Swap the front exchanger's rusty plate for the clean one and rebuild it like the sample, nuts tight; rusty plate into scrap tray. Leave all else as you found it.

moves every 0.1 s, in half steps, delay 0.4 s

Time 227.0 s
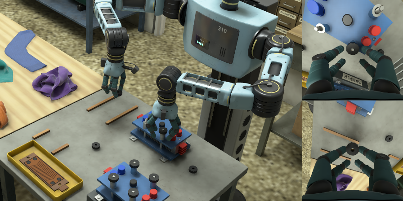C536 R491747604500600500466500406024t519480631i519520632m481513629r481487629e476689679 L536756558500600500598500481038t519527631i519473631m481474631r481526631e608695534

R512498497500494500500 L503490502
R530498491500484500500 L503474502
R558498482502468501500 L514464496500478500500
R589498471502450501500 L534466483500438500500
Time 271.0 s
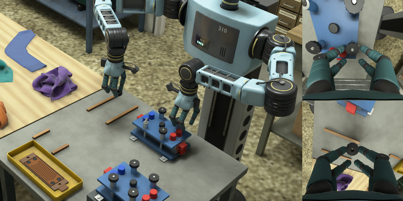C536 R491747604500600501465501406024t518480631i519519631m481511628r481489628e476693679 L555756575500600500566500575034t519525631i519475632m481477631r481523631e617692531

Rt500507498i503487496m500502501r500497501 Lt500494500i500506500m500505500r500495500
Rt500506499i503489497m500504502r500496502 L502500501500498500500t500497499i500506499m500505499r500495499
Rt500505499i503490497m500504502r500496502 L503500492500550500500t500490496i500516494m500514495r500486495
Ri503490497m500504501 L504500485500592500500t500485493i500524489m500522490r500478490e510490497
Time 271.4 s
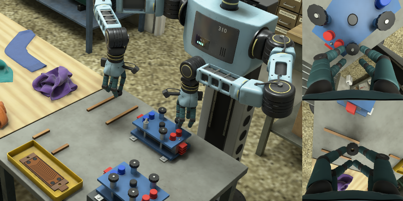C536 R491747604500600501465501406023t518480631i519519631m481507627r481493627e476693679 L556756579500600500486500599029t519522631i519477632m481477631r481523631e616694532

Ri503492498m500503501r500497501 L502498481500616500500t500487495i500521491m500516493r500484493e510486497
Rt500504499i503493498m500503501r500497501 L498498480500628500500i500520492m500509497r500491497e507486498
Ri503493498m500503501 L492498481500632500500t499488497i500518494m500503500r500497500
Ri503493498 L490498484500632500500t499489497i500517494m500502500r500498500
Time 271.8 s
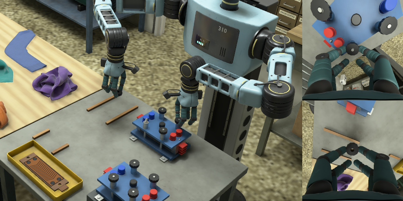C536 R491747604500600501465501406024t518480631i519519631m481510629r481489629e476693679 L556756579500600500488500599023t519519631i519480631m481487629r481513629e616694532

Rt500505499i503492498m500501500 L487498487500632500500t500490497i500515495m500501500r500499500
Rt500505498i503491497m500499499r500501499 L485498490502632501500t500492498i500512496m500498501r500502501
Rt500506498i503490497m500498499 L482498494502632501500t500494498i500510497m500496501r500504501
Ri503490496 L481498498500632503500t500495499i500508498m500494502r500506502
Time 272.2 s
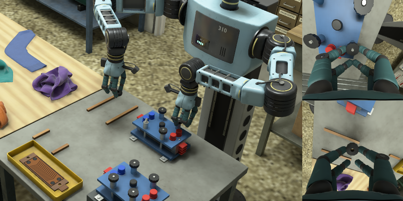C536 R491747604500600501465501406024t518480631i519520631m481513630r481487630e476692679 L555756576501600500560499580022t519519631i519480631m481494627r481506627e617692532

Rt500508498i503487496m500496499r500504499 L483498502499620502500t500496499i500506498m500494502r500506502
Rt500510497i503484494m500493498r500506498 L486498504499598502500m500495502r500505502e481494505
Ri503484494r500507498 L492498504500568500500t500498499i500503499m500499500r500501500e488494503
Ri503485494r500504498 L496496502500536500500t500499500i500501500m500503499r500497499e494494501
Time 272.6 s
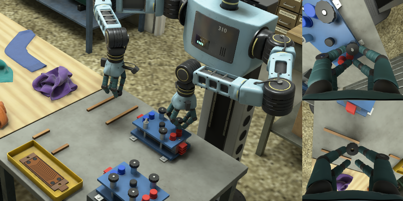C536 R491747604500600501465501406024t518480631i519520631m481513629r481487629e476692679 L553756574501600501598499522023t519519631i519480631m481492628r481508628e616692532

Rt500508498i503487496m500501500r500499500 Lt500502500i500498500m500501499r500499499
Rt500506498i503489497m500504501r500496501 Lt500504500i500496500m500498499r500502499
Rt500505499i503491498m500505502r500495502 Lt500508500i500492500m500489501r500511501
Ri503492498m500505502r500495502 L502500501500500500500i500494500m500488502r500512502
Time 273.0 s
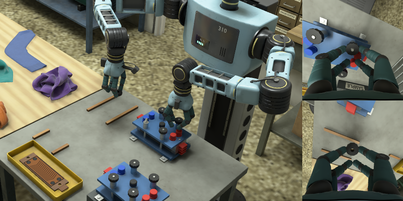C536 R491747604500600501465501406023t518480631i519519631m481507627r481493627e476693679 L550756574500600500591500458025t519520631i519479631m481487630r481513630e613691532

Ri503491497m500503501r500497501 Lt500503500i500497500m500489502r500511502
Ri503491497 L503500502m500493501r500507501
Ri503491497
R504498498500498500500i503491497 L503496502m500497501r500503501
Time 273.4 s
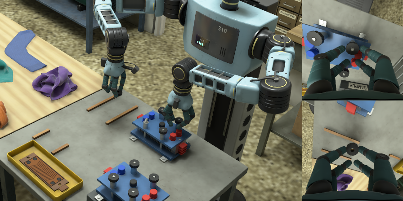C536 R491747604500600501465501406024t518480631i519520631m481510628r481490628e476693679 L550756574500600500589500455032t519524631i519475632m481485629r481515629e613690533

R514500488497492500500t500506498i503490497m500499500r500501500 L502478501
R528500474497484500500i503490496m500498499 L504462495500494500500i500501499
R548500451497472500500t500507498i503489496r500502499 L518458471500458500500
R564498431500460500500i503489496 L533468445500416500500
